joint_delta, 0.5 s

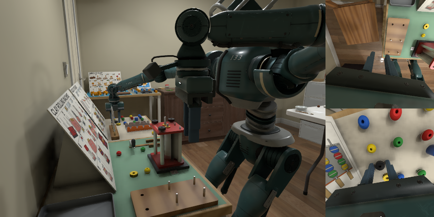R joints 84 45 -118 29 -63 72 71, 546 -544 14, -1 0 -100, -100 0 1, 33. L joints 126 63 -120 96 -74 91 19, 454 371 227, 0 0 -100, -17 -99 0, 29. Torso joints 366. Base. Camera 633 746 372, -29 -93 -22, -95 30 -1

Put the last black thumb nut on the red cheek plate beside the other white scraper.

R516510496523492504508467 L500501500501500500500500 B500500500
